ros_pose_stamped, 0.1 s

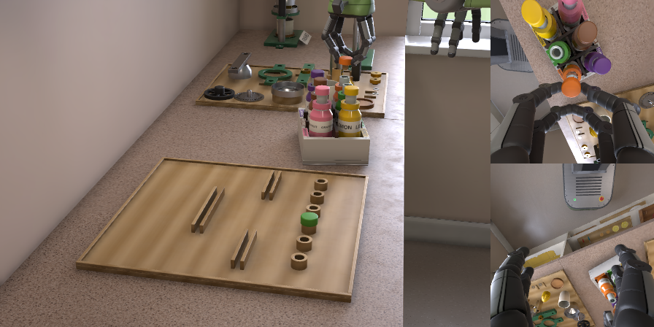R 356 -157 219, 0 0 -100, 0 100 0, 126, tips 18 -74 147, 18 74 147, -18 74 147, -18 -74 147. L 550 -49 182, 0 0 -100, 100 8 0, 20, tips 19 16 145, 18 -20 146, -18 -4 141, -18 4 141. Base. Camera -124 1316 591, 52 -75 -40, -82 -57 0
right_pose: {position: {x: 0.3558, y: -0.1567, z: 0.2194}, orientation: {x: 0.000, y: -1.000, z: 0.000, w: 0.000}}
right_gripper: {position: 0.1261}
right_thumb: {thumb_x: 0.0184, thumb_y: -0.0738, thumb_z: 0.1467}
right_index: {index_x: 0.0184, index_y: 0.0736, index_z: 0.1467}
right_middle: {middle_x: -0.0184, middle_y: 0.0736, middle_z: 0.1467}
right_ring: {ring_x: -0.0184, ring_y: -0.0736, ring_z: 0.1467}
left_pose: {position: {x: 0.5502, y: -0.0486, z: 0.1820}, orientation: {x: -0.680, y: -0.733, z: 0.000, w: 0.001}}
left_gripper: {position: 0.0202}
left_thumb: {thumb_x: 0.0187, thumb_y: 0.0163, thumb_z: 0.1449}
left_index: {index_x: 0.0184, index_y: -0.0199, index_z: 0.1460}
left_middle: {middle_x: -0.0184, middle_y: -0.0044, middle_z: 0.1410}
left_ring: {ring_x: -0.0184, ring_y: 0.0041, ring_z: 0.1411}
base: {forward: 0.0000, left: 0.0000, turn_left: 0.000}

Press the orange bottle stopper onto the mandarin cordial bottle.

right_pose: {position: {x: 0.3560, y: -0.1570, z: 0.2192}, orientation: {x: 0.000, y: -1.000, z: -0.001, w: 0.001}}
left_pose: {position: {x: 0.5507, y: -0.0486, z: 0.1812}, orientation: {x: -0.680, y: -0.733, z: 0.001, w: 0.000}}
left_gripper: {position: 0.0052}
left_thumb: {thumb_x: 0.0186, thumb_y: -0.0258, thumb_z: 0.1158}
left_index: {index_x: 0.0184, index_y: 0.0380, index_z: 0.0931}
left_middle: {middle_x: -0.0184, middle_y: 0.0394, middle_z: 0.0990}
left_ring: {ring_x: -0.0184, ring_y: -0.0399, ring_z: 0.0991}
base: {forward: 0.0000, left: 0.0001, turn_left: 0.000}
